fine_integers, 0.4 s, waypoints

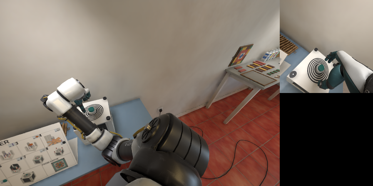R 493 -301 337, 3 -1 -100, 79 -61 3, 70, tips 16 4 124, 24 89 125, 6 89 125, -10 40 66, -21 39 59. Base. Head -64 42. Camera 28 -78 795, 33 -67 -67, -90 -44 0
49327,-30141,33661,28049,13734,310,7020,1554,391,12412,2420,8908,12503,638,8915,12488,-972,4014,6597,-2149,3940,5948,0,0,0,-11154,7336

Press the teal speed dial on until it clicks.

47207,-27182,36660,28077,13768,247,7035,1548,365,12420,2418,8927,12502,634,8934,12489,-974,4027,6601,-2145,3870,5966,0,0,0,-11129,7330
